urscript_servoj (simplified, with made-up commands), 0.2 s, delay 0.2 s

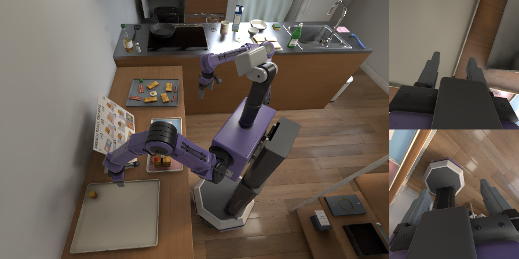R joints 151 53 54 123 -20 -105 91, 379 -191 278, 0 0 -100, 0 -100 0, 94. L joints 151 18 -24 106 2 -39 31, 459 474 108, 10 9 -99, 70 -71 1, 52. Torso joints 669. Base. Camera -46 565 1044, 33 -50 -80, -82 -57 2
right: servoj([2.6342, 0.9189, 0.9491, 2.1436, -0.3496, -1.8372, 1.5876])
right: rq_move(0)
left: servoj([2.6434, 0.3157, -0.4211, 1.8539, 0.0270, -0.6738, 0.5496])
left: rq_move(115)
set_torso([0.669])
set_base([0.000, 0.000, 0.0000])

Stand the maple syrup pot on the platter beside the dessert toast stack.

right: servoj([2.6339, 0.9176, 0.9487, 2.1425, -0.3484, -1.8384, 1.5877])
left: servoj([2.3561, 0.5576, -0.3344, 1.3085, 0.0552, -0.9000, 0.4345])
set_base([0.000, 0.000, 0.0001])
